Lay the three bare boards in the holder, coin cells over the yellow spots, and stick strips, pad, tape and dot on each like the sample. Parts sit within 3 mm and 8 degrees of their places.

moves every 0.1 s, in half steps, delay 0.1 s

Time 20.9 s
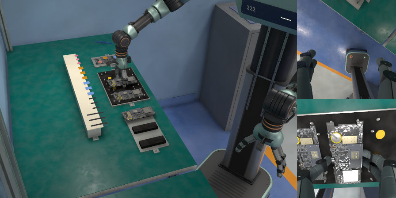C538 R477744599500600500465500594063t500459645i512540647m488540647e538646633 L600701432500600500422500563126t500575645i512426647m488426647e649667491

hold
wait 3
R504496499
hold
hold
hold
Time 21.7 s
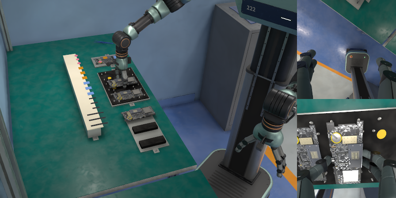C538 R477744599500600500465500594063t500459645i512540647m488540647e538647632 L600701432500600500422500563126t500575645i512426647m488426647e649667491

R502500501
R502504501
R502506500
R502506500
hold
Rt500505500i500495500m500495500
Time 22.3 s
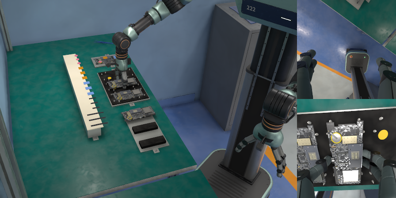C538 R477746599500600500465500594063t500459645i512540647m488540647e538648631 L600701432500600500422500563126t500575645i512426647m488426647e649667491

Rt500502500i500498500m500498500
Rt500499500i500501500m500501500
Rt500498500i500503500m500503500
Rt500497500i500504500m500504500
hold
Rm500503500
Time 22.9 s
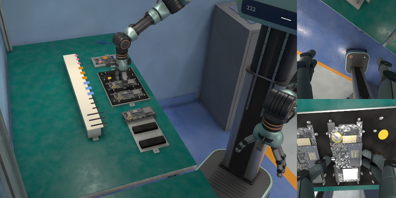C538 R477746599500600500465500594068t500457646i512542647m488542647e538648631 L600701432500600500422500563126t500575645i512426647m488426647e649667491

hold
Rm500501500
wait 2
R505480495t500498500i500501500m500501500
R508464483
R522462449500498500500
R536472413
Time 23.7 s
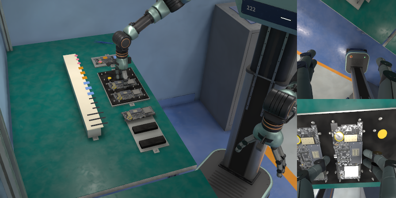C538 R477743598500600500465500594073t500454646i512544647m488544647e538646633 L600701432500600500422500563126t500575645i512426647m488426647e649667491

R547482385
R549490374
R550494372
R549496374500498502500
R548496379
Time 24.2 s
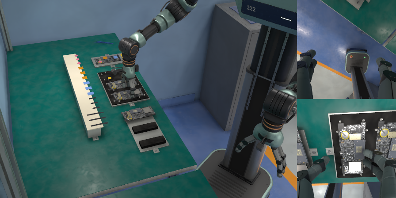C538 R488739570500600500464500593074t500454646i512544647m488545647e544658622 L601701432500600500422500563126t500575645i512426647m488426647e649667491

R544496388
R540498403
R532504424
R521510453
R512514474
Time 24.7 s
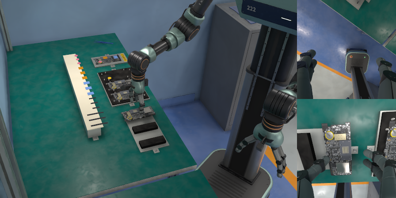C538 R498739543500600501463499593074t500454646i512544647m488545647e553669601 L601701432500600500422500563126t500575645i512426647m488426647e649667491

R504510493
R502504500
hold
hold
hold
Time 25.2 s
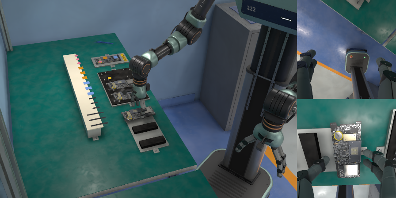C538 R500742540500600500463499593074t500454646i512544647m488545647e555670597 L601701432500600500422500563126t500575645i512426647m488426647e649667491

hold
R501498504
hold
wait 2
R498502500498498500500
R496508501
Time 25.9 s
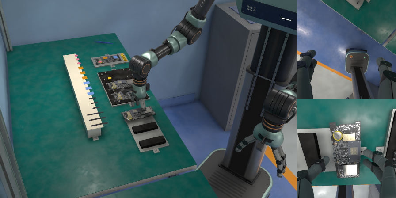C538 R500742540500600500463500593074t500454646i512544647m488545647e554670597 L601701432500600500422500563126t500575645i512426647m488426647e649667491

R499512502
R502516501
R502514501
R502510500500500500500
R502504500
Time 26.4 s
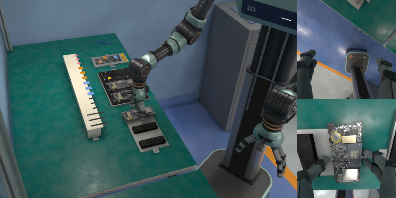C538 R499745540500600500462500593074t500454646i512544647m488545647e554670596 L601701432500600500422500563126t500575645i512426647m488426647e649667491

R502502500
hold
hold
Rt500504500i500496500m500496500
Rt500505500i500495500m500495500
Rt500505500
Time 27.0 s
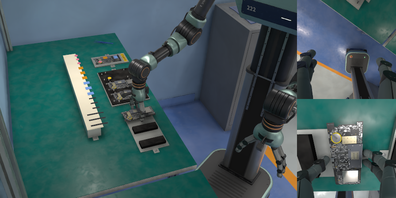C538 R499746540500600500462500593071t500455646i512543647m488543647e554670595 L601701432500600500422500563126t500575645i512426647m488426647e649667491

Rt500505500i500495500m500495500
Rt500500499i500495500m500495500
Ri500499500m500499500
Rt500504500i500498500m500498500
Rt500509499i500497499m500497499
Rt500509500
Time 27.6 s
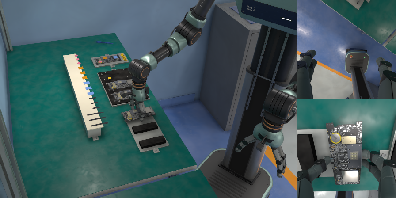C538 R499746540500600500462500593065t500458645i512539647m488539647e554670595 L601701432500600500422500563126t500575645i512426647m488426647e649667491

Ri500495499m500495499
Ri500494500
Rm500494500
hold
R500496502
R501484504
R499470511
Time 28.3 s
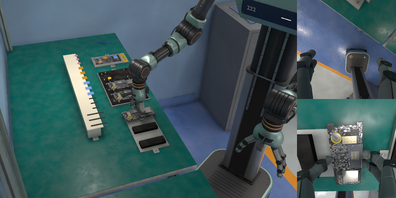C538 R499746540500600500462500593063t500459645i512540647m488539647e554670596 L601701432500600500422500563126t500575645i512426647m488426647e649667491

R490464535
R479468565
R468480593
R461490609
R461498615
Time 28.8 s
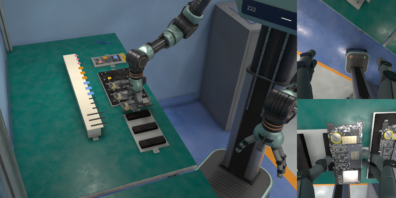C538 R495739552499600500462500593063t500459645i512539647m488539647e550666608 L601701432500600500422500563126t500575645i512426647m488426647e649667491

R459498616500502500500
R461498613
R461496613
R461496615
R461496613
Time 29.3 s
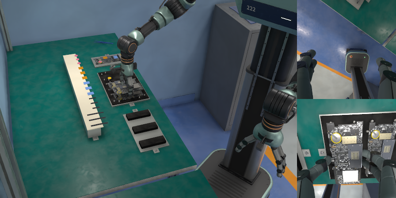C538 R483740582500600500463500593063t500459645i512539647m488539647e541652629 L600701432500600500422500563126t500575645i512426647m488426647e649667491

R461498613
R462498611
R468498601502502500500
R470498592
R476508570
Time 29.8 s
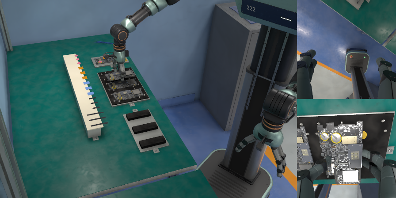C538 R472740610500600500464500593063t500459645i512539647m488539647e535639637 L600701433500600500422500563126t500575645i512426647m488426647e649667491

R482516552
R494520526
R499518513
R503510503
hold
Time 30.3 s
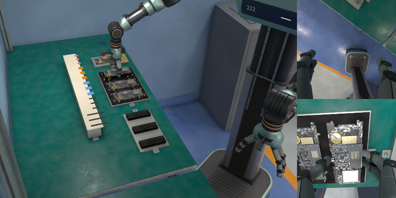C538 R468744622500600500464500593063t500459645i512539647m488539647e534642634 L600701432500600500422500563126t500575645i512426647m488426647e649667491

hold
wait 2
R504496499
hold
R504496499
hold
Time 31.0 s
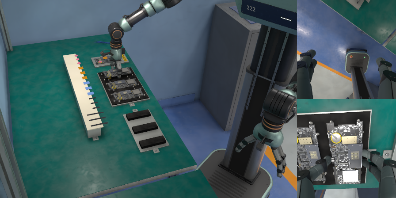C538 R468744621500600500464500593063t500459645i512539647m488539647e534642633 L600701432500600500422500563126t500575645i512426647m488426647e649667491

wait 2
R504500501
R504504501
R504506499
R502504500
R502502500
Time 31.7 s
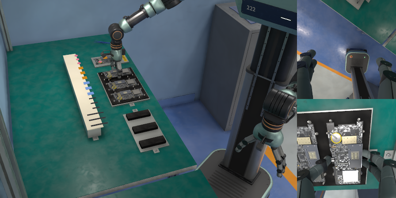C538 R468746621500600500464500593063t500459645i512539647m488539647e534643633 L600701432500600500422500563126t500575645i512426647m488426647e649667491

Rt500506500i500496500m500496500
Rt500502500i500499500m500499500
Rt500499500i500501500m500501500
Rt500498500i500502500m500502500
Rt500497500i500504500m500504500
Rt500497500
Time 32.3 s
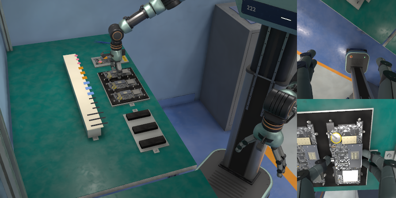C538 R468746621500600500464500593066t500457646i512540647m488540647e534644632 L601701432500600500422500563126t500575645i512426647m488426647e649667491

Rt500498500
Ri500503500m500503500
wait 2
R502482501
R502466501
R502450501498500500500
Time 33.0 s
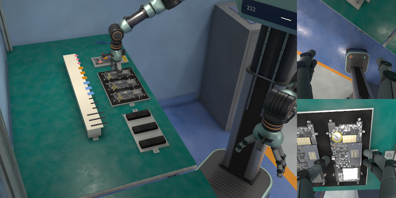C538 R468745622500600500464500593073t500455646i512545647m488544647e534643633 L600701432500600500422500563126t500575645i512426647m488426647e649667491

R504444499i500499500m500499500
R504452499
R504468499
R502484500
R502492500
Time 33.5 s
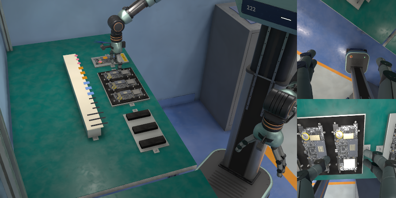C538 R468734622500600500464500593072t500455646i512544647m488544647e532631641 L601701433500600500422500563126t500575645i512426647m488426647e649667491

hold
hold
hold
Rt500495501i500504501m500504501
Rt500486503i500514502m500514502
Rt500478502i500522501m500522501
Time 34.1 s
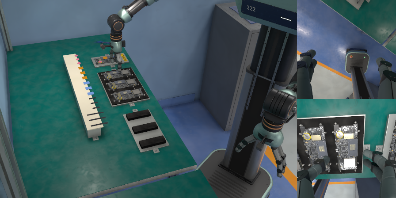C538 R468734621500600500464500593076t500453646i512546647m488546647e532631641 L600701432500600500422500563126t500575645i512426647m488426647e649667491

Rt500476499i500522500m500522500
Ri500518498m500518498
Rt500490497
hold
Rt500498499
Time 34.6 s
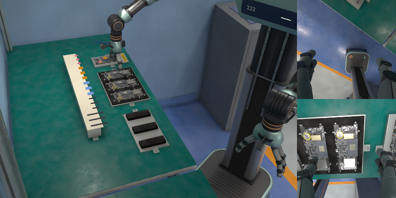C538 R468734621500600500464500593126t500426646i512573647m488573647e532631641 L600701432500600500422500563126t500575645i512426647m488426647e649667491

hold
B501492502
B503478507
B506462512
B507451515
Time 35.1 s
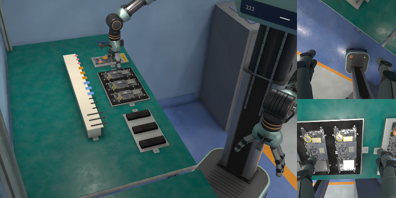C538 R464732621499600500463500593126t500425645i512574647m488574647e528631642 L599702434500600501422499562126t500575645i512426647m488426647e646667493

B508443516
B509439517
B509441517
B508448516
B506459513
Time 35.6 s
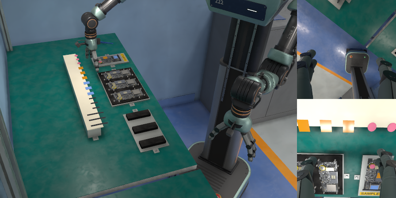C538 R433735627500600499458501591126t500425645i512574647m488574647e499631650 L578701448501600500418500557126t500575645i512426647m488426647e625667508

B504473508
hold
hold
hold
hold
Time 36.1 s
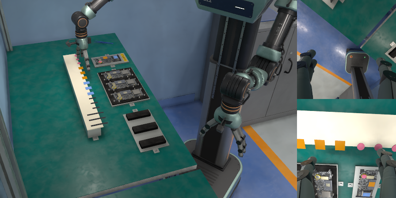C538 R425734627500600500456500590126t500425645i512574647m488574647e486630653 L574701451500600500417500556126t500575645i512426647m488426647e617667513

hold
hold
hold
hold
hold
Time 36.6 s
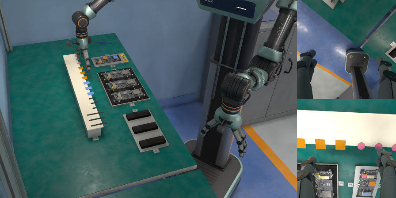C538 R424734627500600499456501590126t500425645i512574647m488574647e486631652 L573701451500600500417500556126t500575645i512426647m488426647e616667513

hold
R509496485500494500500t500509501i500492500m500492500
R511498468500484500500t500513501i500488500m500488500 L500498502
R517500446500464500500t500512500
R522500431500448500500t500509499i500490499m500490499
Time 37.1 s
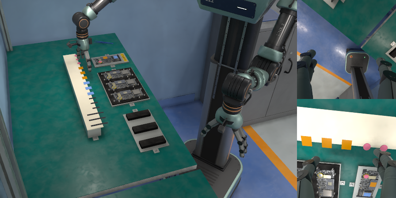C538 R426734623500600500449500586113t500434646i512564647m488564647e487632652 L574701451500600500417500556126t500575645i512426647m488426647e616667513

R526498417500438500500t500506499i500490499m500490499
R530498414498434500500t500505500i500489500m500490500
R529498412498434500500t500505500i500489500m500489500
R526500415500436500500t500507500i500488497m500488497
R526500417500436502500t500508500i500488494m500489495
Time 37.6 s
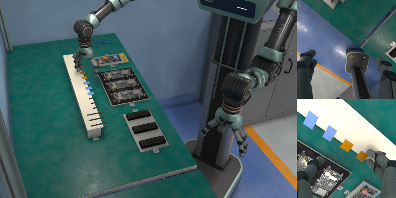C538 R433734601501600499411501545089t500444646i512549647m488550647e489640647 L574701451500600500417500556126t500575645i512426647m488426647e616667514

R526500417500436502500t500508500i500487488m500487488
R526498417500434500500t500508498i500488486m500487486
R526498417500436500500t500508495i500489490m500489489
R528498415498434500500t500509492i500490495m500490495
R528500416500436500500t500510488i500490498m500491498
